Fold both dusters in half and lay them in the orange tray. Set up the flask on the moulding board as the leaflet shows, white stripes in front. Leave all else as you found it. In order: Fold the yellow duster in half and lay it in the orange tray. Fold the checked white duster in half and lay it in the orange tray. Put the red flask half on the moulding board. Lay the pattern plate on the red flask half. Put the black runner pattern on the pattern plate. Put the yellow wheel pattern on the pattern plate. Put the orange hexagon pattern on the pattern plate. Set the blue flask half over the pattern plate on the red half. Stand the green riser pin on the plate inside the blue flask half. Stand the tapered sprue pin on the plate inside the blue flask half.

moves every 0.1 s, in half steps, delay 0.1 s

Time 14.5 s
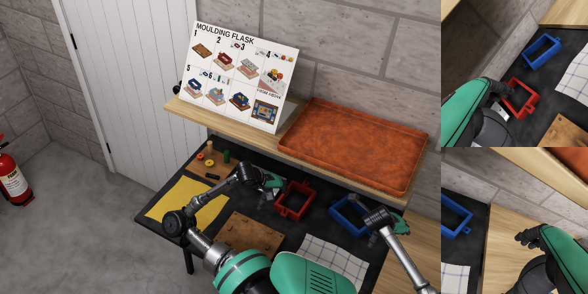C544 R618789437500600501583500555096t515488623i521606624m504606625r487607622l472604602e624766345 L535796479499600500416499446096t515512623i521394624m504394625r487393622l472396602e452804464

hold
Lm500502500
Li498500500m500519499r500511501l500502501
Li496500500m500544485r500542494l502524507
Li495500500m502556462r502564467l506554496
Lm502542456r503552448l507562468
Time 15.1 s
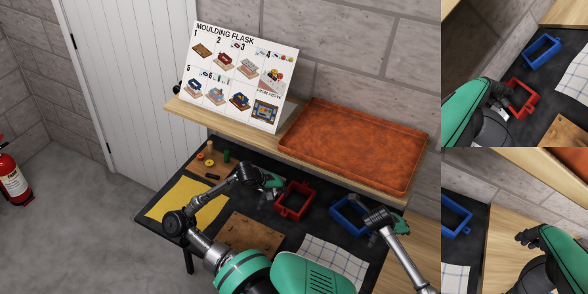C544 R618789437500600501583500555096t515488623i521606624m504606625r487607622l472604602e624766345 L535796479499600500416500446081t515512623i517394624m504438610r488436614l474422609e452804464

Li498500500m502519468r502523454l504539454
Lr501504475l502512462
Lm500501494
Lm500500495r500500498
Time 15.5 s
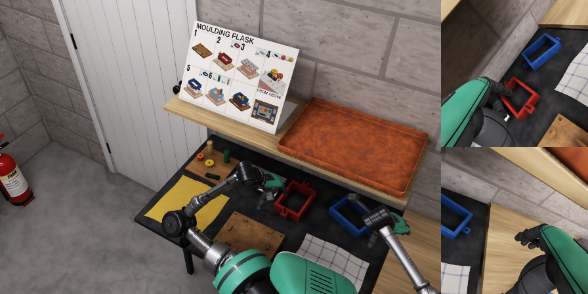C544 R618789437500600501583500555096t515488623i521606624m504606625r487607622l472604602e624766345 L535796479499600500416500446072t515512623i516395624m506457578r490460568l479461562e452804464

Rm500498500 Lr500500498l500500498
Ri498500500m500481499r500489501l500498501
Ri496500500m500456485r500458494l502476507 Lr500500499
Ri495500500m502444462r502436467l506446496
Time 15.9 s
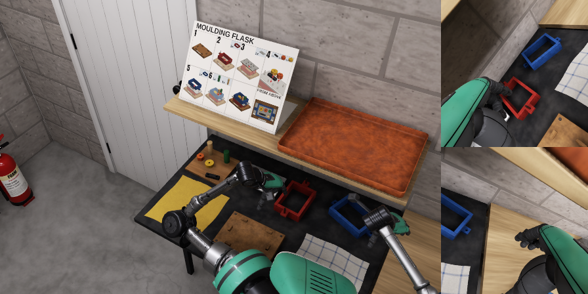C544 R618789437500600501583500555092t515488623i519606624m504585623r487591622l472598605e624766345 L535796479499600500416500446072t515512623i516395624m506456574r490460566l478461560e452804464

Rm502458456r503448447l507438468
Ri498500500m502481468r502475456l504461454
Rl502488462
Rm500499493
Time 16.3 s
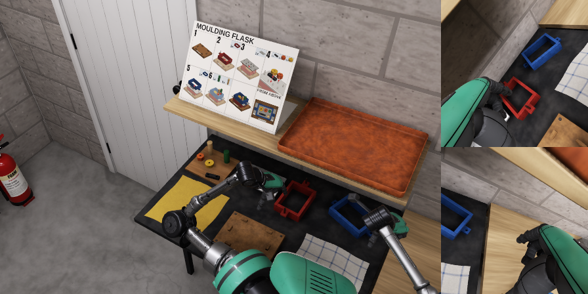C544 R618789437500600501583500555071t515488623i516604624m506544580r490539572l478538570e624766345 L535796479499600500416500446072t515512623i516395624m506456574r490460566l478461560e452804464

Ri499499500m500500495r500501495l501501494
R488498505502498501500t500506501i499494501 L507496504499496498500t500494501i500505501
R471496515503496503500t500511501i500489501l500500499 L518490509495490496500t500489501i500511501
R449494525505492504500t500512501i500486501 L534480518491482493500t500489501i500511501
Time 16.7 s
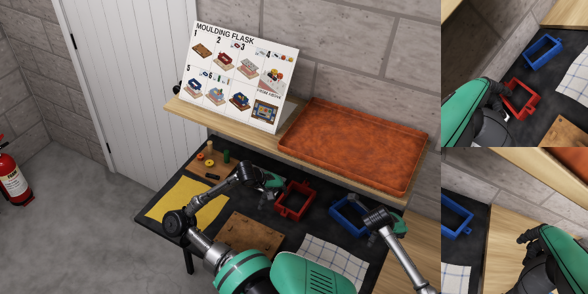C544 R615788438499600502583500556063t515493624i515599625m506544574r490540567l479539560e624766346 L536795480501600499418500443063t515507624i516400625m506456574r490460566l478461560e453803465

R430492535505486504500t500513500i500487500 L551470525490476491500t500487500i500513500
R416490539505484504500t500513500i500487500 L551468525490474491500t500487500i500513500
R411488537505484504500t500513500i500494500 L538474519491480493500t500487500i500513500
R410488533505484504500t500506500i500494500 L520484510493488494500t500493500i500507500
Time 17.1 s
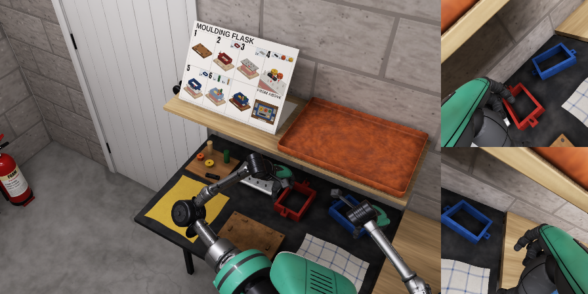C544 R600787445497600505577500564039t515509624i515583625m506544574r490540567l479539560e619764353 L546789485507599492427499431039t515491624i516417625m506456574r490460566l478461560e462799473

R411488529505484504500t500505500i500496500 Lt501479498i501520498m500500498r500499498l501500498
R423490522507486506500t500504500i500494500r500500499 L500498500501498498500t500497500i500502500m501500500r500499500l501500500
R442492513507490506500t501518498i502482498m500500497r500500497l500500498 Lt501487498i501513498m500500499r500500499l500500499
R467494505505496505500t500501500i500498500m501500500r500500499l501500500 Lt499507501i499491501m500500501r500500501l500500501
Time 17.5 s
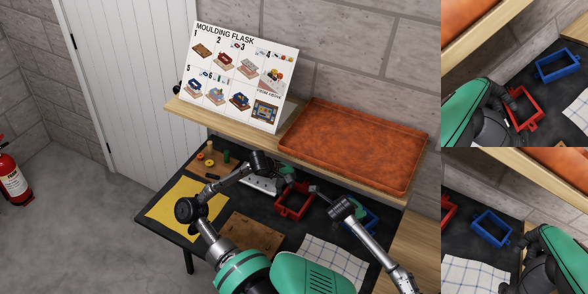C544 R585785450493599508571499571031t515515624i515578625m506544574r490540566l479539560e614763358 L547788485509599491429500429023t516480624i516427625m506457573r490459565l479461559e463798473

R485496502i500504500m500500501r500500501
R496498499i499510501l500500501 Li499491501r500500501
Rr500500501 L498498499
hold
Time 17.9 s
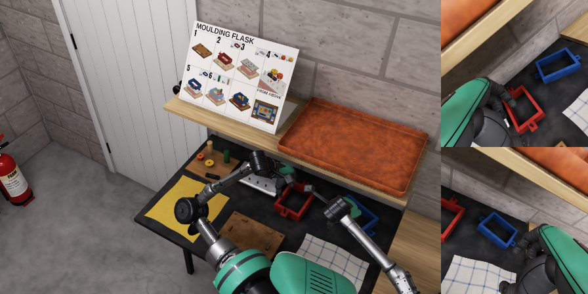C544 R582784450492599509570499571032t515515624i515579625m506544574r490540566l478539560e614763359 L547788485508599491429500429031t515485625i515421625m506457574r490460566l479461560e463798473

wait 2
B500501503
B500502510
B499504520
B498506531
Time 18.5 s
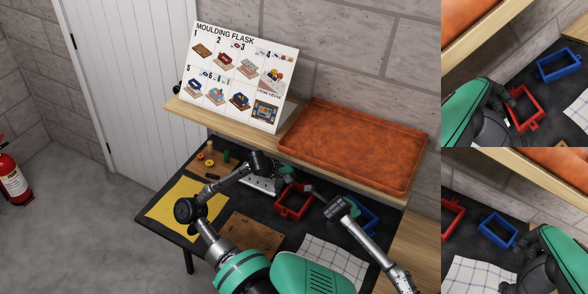C544 R581784451491599509569499572032t515515624i515579625m506544574r490540566l478539560e613763361 L545788485508599492430500429032t515485625i515421625m506457574r490460566l479461560e461798473

B498509541
B498511551
B497512559
B497513567
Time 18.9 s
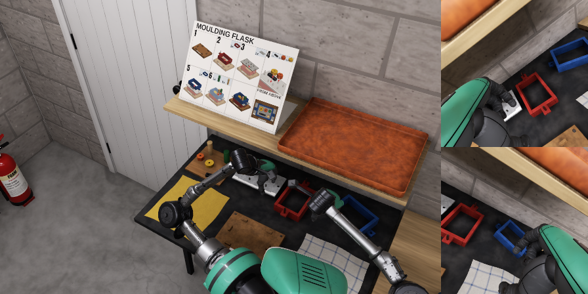C544 R565784462490599508560499580032t515515624i515579625m506544574r490540566l478539560e607763379 L525788491509599493439500420032t515485625i515421625m506457574r490460566l479461560e440798467

B496515573
B496516579
B495517583
B496518586
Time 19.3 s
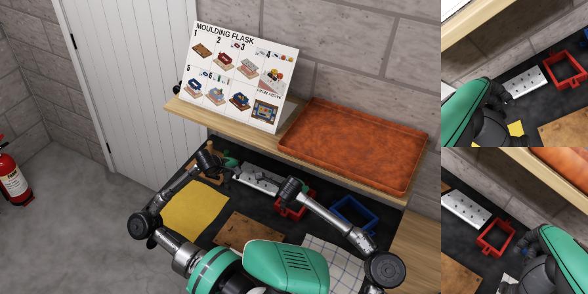C544 R541784473489599506544500590032t515515624i515579625m506544574r490540566l478539560e598763397 L496788495511599494455500411032t515485625i515421625m506457574r490460566l479461560e420798458

B496518587
B495518587
B495517586
B495517583
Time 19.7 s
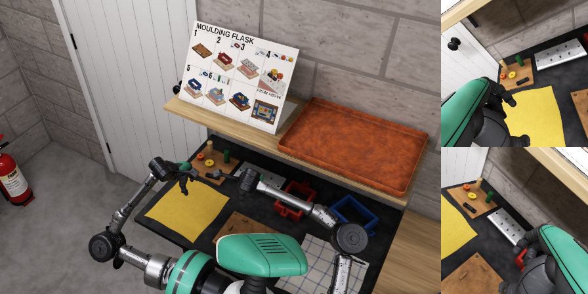C544 R500785482488599503519500598032t515515624i515579625m506544574r490540566l478539560e574763426 L451789491512599497480500402032t515485625i515421625m506456574r490460566l479461560e385798431

B496516580
B496515574
B497514568
B497512560
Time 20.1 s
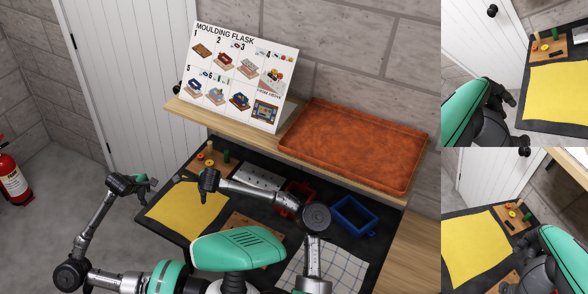C544 R470784481488599500499500600032t515515624i515579625m506544574r490540566l478539560e557763439 L421788480512599500500500400032t515485625i515421625m506457574r490460566l479461560e370798412

B498511552
B498509542
B499507532
B499504522
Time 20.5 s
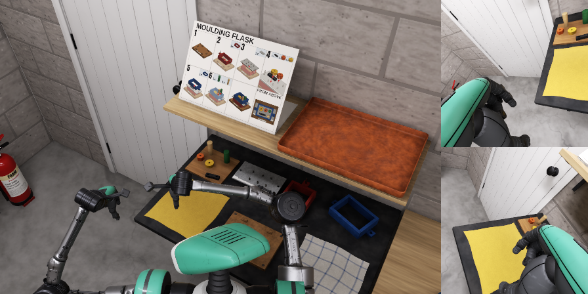C544 R448784476488599499484499599032t515515624i515579625m506544574r490540566l478539560e540763448 L399788468512599502515500401032t515485625i515421625m506457574r490460566l479461560e359798393

B500502511
hold
hold
hold
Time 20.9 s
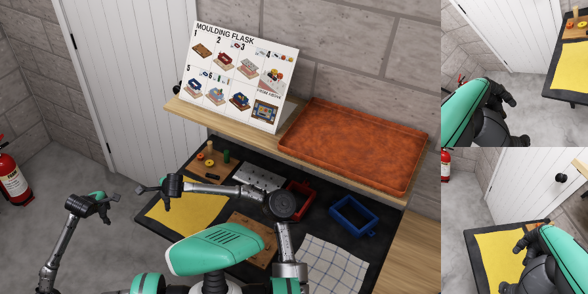C544 R442784474488599498480499598032t515515624i515579625m506544574r490540566l478539560e535763450 L394788464512599502519500402032t515485625i515421625m506457574r490460566l479461560e356798388

hold
L511514520500506500500
L524532542500514500500
L538550566500522500500
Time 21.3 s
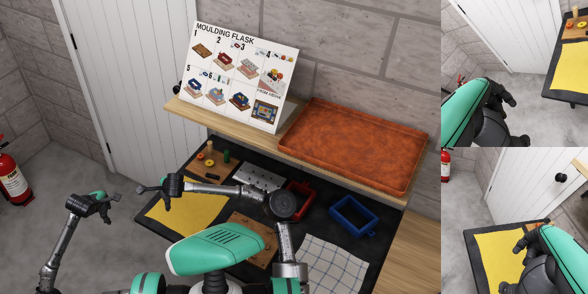C544 R442784474488599498480499598032t515515624i515579625m506544574r490540566l478539560e535763449 L395790467512599502516500401032t515485625i515421625m506456574r490460566l479461560e356798390

R503502505 L543560578500526500500
R512516518501502496500 L547564586500528500500
R523532536502506494500 L549566586502528501500
R536552558502510492500 L549566586502528501500
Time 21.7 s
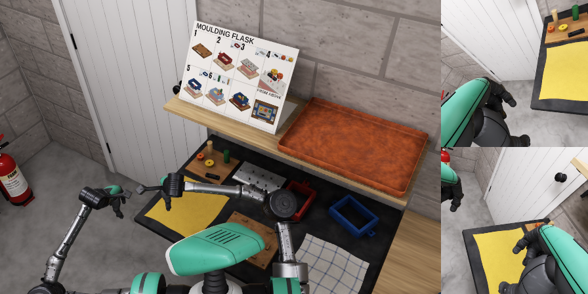C544 R443785476489599498481499598032t515515624i515579625m506544574r490540566l478539560e536763450 L402800480512599499501499400032t515485625i515421625m506456574r490460566l479461560e357797395

R545564571502514492500e514516510 L549568586502528501500e510484553
R549570576500516494500e526532518 L549568586502528501500
R549572576500516494500 L549564586502528499500
R551574577502514494500 L549568586502528499500
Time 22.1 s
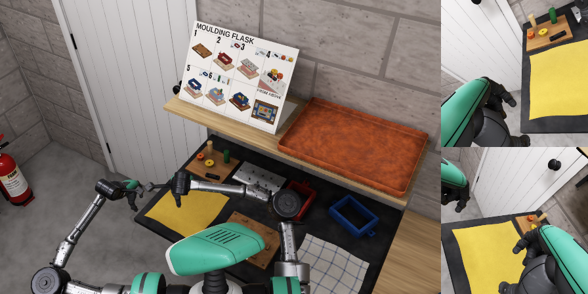C544 R453799491494600500491500600032t515515624i515579625m506544574r490540566l478539560e542770454 L413815499511599497478499402032t515485625i515421625m506456574r490460566l479461560e360794410

R548572574502514494500 L549568586502528501500e528480572
R540558559502512494500 L549568584502528501500e537478575
R530544542500508492500 L549564584502528501500e545480579
R515522521 L547566584502528499500e552486581
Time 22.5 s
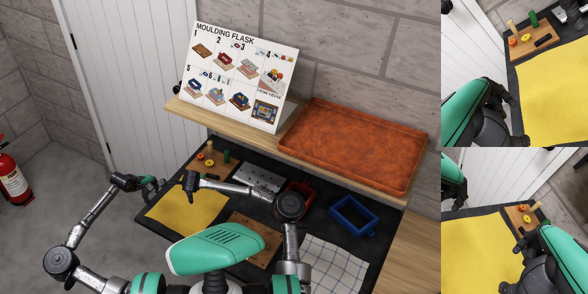C544 R462812505498600500500500600032t515515624i515579625m506544574r490540566l478539560e545775456 L423829516511599494460499408032t515485625i515421625m506456574r490460566l479461560e368790426

R504510507 L546564581502526499500e560492583
R499496502 L538552571502522499500e556496567
L529540552502516501500e546502550
L515520527e526500526
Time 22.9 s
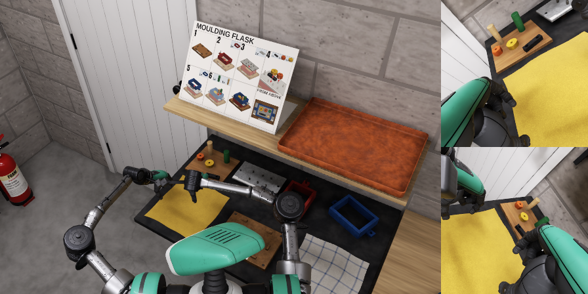C544 R463815507500600500500500600032t515515624i515579625m506544574r490540566l478539560e545776456 L432841531510599492445499417032t515485625i515421625m506456574r490460566l479461560e379789440

L506508508502504501500
hold
hold
hold
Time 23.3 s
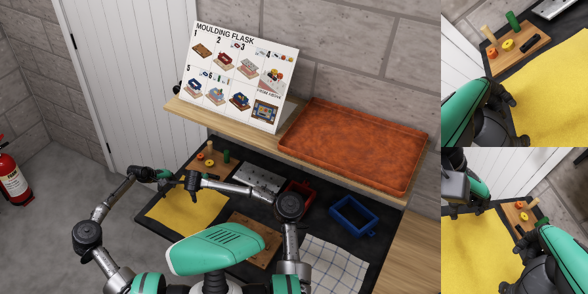C544 R463814506500600500500500600032t515515624i515579625m506544574r490540566l478539560e545776456 L433843533510599493442500418032t515485625i515421625m506456574r490460566l479461560e380789441

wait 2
R501498498 L500496500
hold
L500496500
R500498500
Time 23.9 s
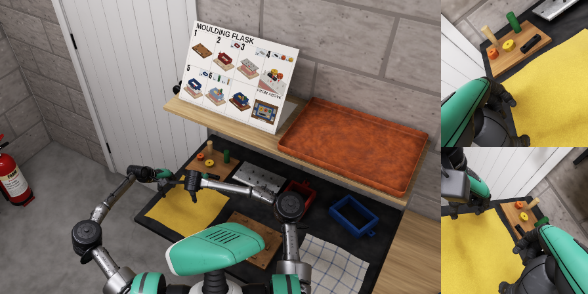C544 R463814506500600501500499600032t515515624i515579625m506544574r490540566l478539560e545776456 L433843533510599493442500418032t515485625i515421625m506456574r490460566l479461560e380789441

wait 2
R505508497501508502500
R511518497500516506500
R520532495500524506500
R524542494500530506500
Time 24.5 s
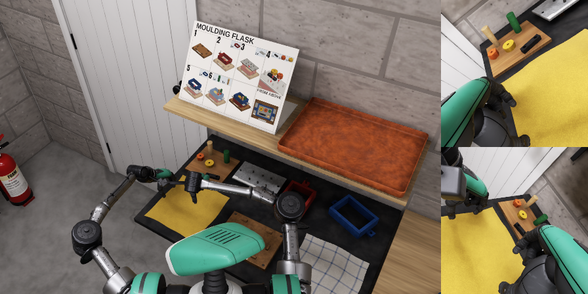C544 R464816506498600501505499600032t515515624i515579625m506544574r490540566l478539560e545777456 L433843533510599493442500418032t515485625i515421625m506456574r490460566l479461560e380789441

R527550493501534504500
R527552493503534505500
R528550495503534505500
R526550495501534504500
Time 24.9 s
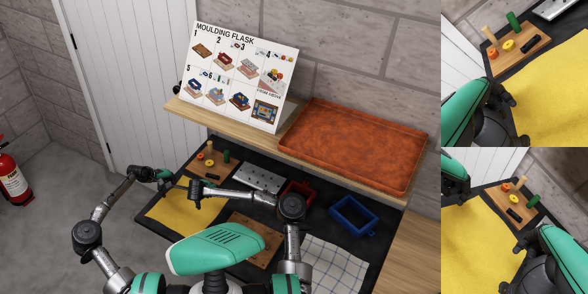C544 R469825505495600503527499596032t515515624i515579625m506544574r490540566l478539560e548780457 L433843533510599493442500418032t515485625i515421625m506456574r490460566l479461560e380789441

R526550495501534504500
R524548494503532505500
R521538498503526505500
R515524498503518505500
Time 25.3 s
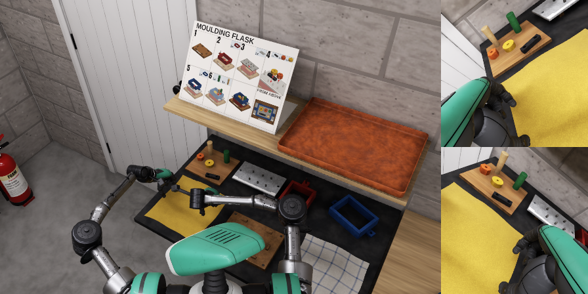C544 R474835504492599506549499587032t515515624i515579625m506544574r490540566l478539560e548784458 L433843533510599493442500418032t515485625i515421625m506456574r490460566l479461560e380789441

R507512498501510502500
R502504499
hold
hold
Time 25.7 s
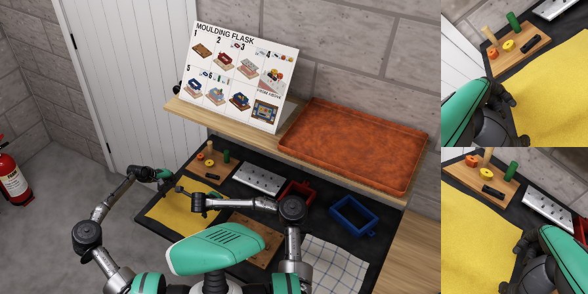C544 R476839504490599508556499583032t515515624i515579625m506544574r490540566l478539560e549785458 L433843533510599493442500418032t515485625i515421625m506456574r490460566l479461560e380789441

hold
R492516498498500501500 L499514496498498499500
R487534494497498503500 L500528494496498501500
R489542495 L499534496
R494532498499500502500 L501526498
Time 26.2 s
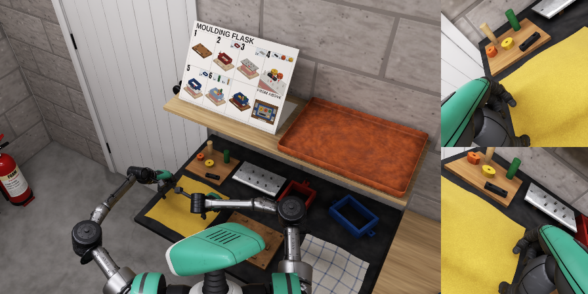C544 R474843504489599506556501583032t515515624i515579625m506544574r490540566l478539560e548788459 L433846533510599491443498418032t515485625i515421625m506456574r490460566l479461560e380790441

R498522499 L501518498e502496501
R501514498 L499514498e503494503
R500510500 Le503496503
R502508501
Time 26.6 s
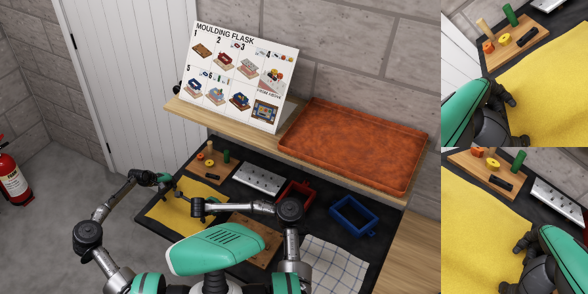C544 R474847504488599506556501583032t515515624i515580625m506544574r490540566l478539560e548789459 L433848533510599492443499418032t515485625i515421625m506456574r490460566l479461560e380789441

L500514500
Lt501501499
hold
Rt500506500i499495500 Lt501494500i500505500
R500508500 L499510498t500495500
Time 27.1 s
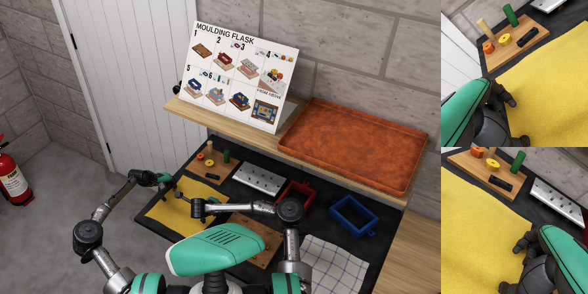C544 R474847504488599507556501583032t515515624i516579625m506544574r490540566l478539560e548789459 L433848533510599492443499418032t515486624i515421625m506456574r490460566l479461560e380789442

Rt500506500 L499508498
Rt500504500i500495500 Lt500495500
Rt500504500 Lt500496500i500505500
Rt500504500i500495500 Lt500496500i500501500
Rt500504500i500499500 Lt500496500
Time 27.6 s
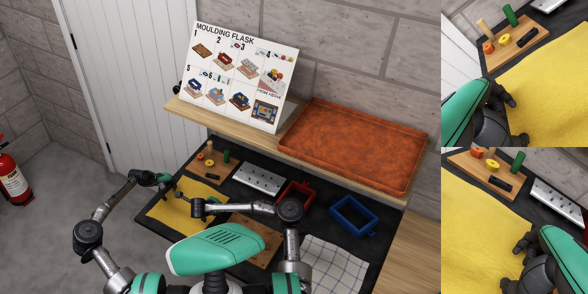C544 R474847504488599507556501583024t515522625i515578626m506544574r490540566l478539560e548789459 L433848533510599492443499418028t515482624i514422625m506456574r490460566l479461560e380789441

Rt500504500 Lt500496500
Rt500504500 Lt500495500i501500500
Rt500505500i499500500
Lt500495500
Rt500506500 Lt500495500i500501500
Rt500506499 Lt500495500i500501500
Rt500507499i500499500 Lt500494499i500501500
Rt500506498i500496499
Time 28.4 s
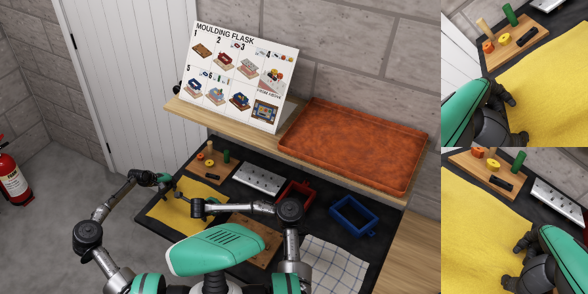C544 R473847504488599507556501583021t515526625i515581626m506544574r490540566l478539560e548790459 L433848532510599492443498418027t515480625i515420625m506456574r490460566l479461560e380789441

Rt501512497i501488499m500500497r500500498l501500498 Lt501492498i501507499r500500499l500500499
Rt501517494i501481497r500500497 Lt501485497i501515499m500500497r500500497l500500497
Rt501516495i502480497m500500497l501500497 Lt502481495i502520497l501500497
Rt501511496i502481496m500500497r500500497 Lt501484496i502520497m500500497r500500497
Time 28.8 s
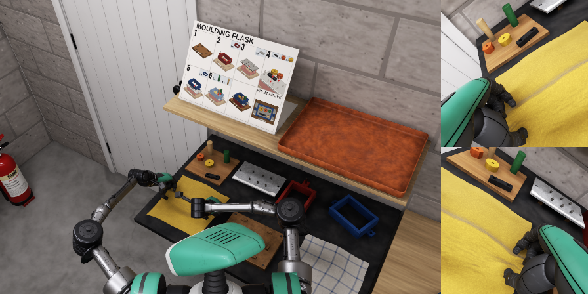C544 R474847504488599507556501583008t516538622i515577625m506544572r490540565l479539558e548789459 L433848533510599492443499418018t516472623i515422625m506456573r490460565l478461559e380789442

Rt501507498i502486497m500500497r500500497l501500497 Lt501488497i502518496m500500497r500500497l501499497
Rt500505499i501490498m500500497r500500497 Lt500492498i501512497m500500497r500500497
Rt500505499m500500497r500500497l500500498 Lt498513505i498494503m500500504r500500504l500500503
Rt500506499i501490498m500500497r500500497l500500498 Lt498509505i498490503
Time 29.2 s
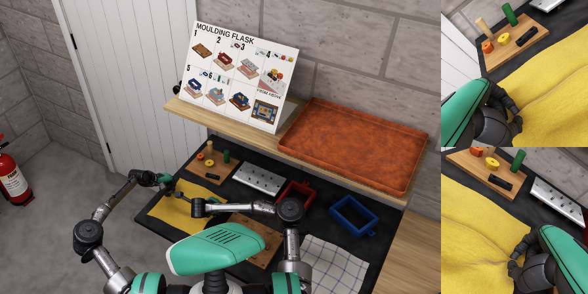C544 R474847504488599507556501583000t517548619i517563623m506544568r490540561l479539555e548790459 L433849533510599492443499418000t517456620i516440623m506457569r490460561l479460555e380789441

Rt500507498i501489497m500500497l500500498 Lt499506502i499498501m500500504r500500504
Ri501488497m500500497r500501498l500501498 Lt501491497i501508498m500500498r500499498l500500499
Rt500508497i501487496r500501498 Lt501485494i502516495r500500497l500500497
Rm500501498l500501499 Lm500500497r500500497l501500497
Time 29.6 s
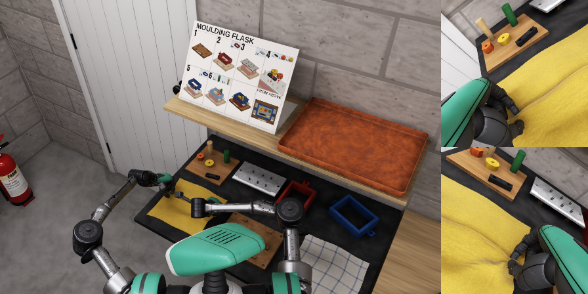C544 R474847504488599507556501583000t517549620i516564624m506544565r490540558l479540553e548790459 L433849532510599491443499418000t516462623i516438624m506457573r490460565l479461559e380789441

Ri502487496r500501499l500501499 Lm500500497r500500497l501499498
Rt501508497 Li502512496m500500497r500500497l501499498
Rr500501499l500501499 Lm500500497l500500498
Ri502486496r499501499 Lt501490497m500500497r500500497l500500498
